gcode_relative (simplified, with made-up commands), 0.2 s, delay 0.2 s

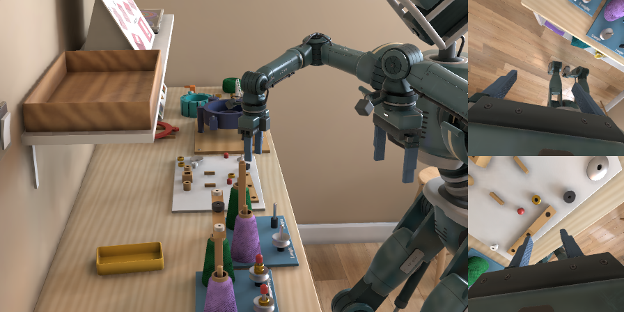R 392 -365 93, 1 0 -100, -68 -74 -1, 55. L 307 286 301, 0 0 -100, 0 -100 0, 110. Base. Camera 962 1451 830, -25 -90 -36, -96 27 0

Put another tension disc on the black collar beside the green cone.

T1 G91 G1 X-5.9 Y-46.2 Z-7.1 A0.0 B0.0 C-4.6 S55.1
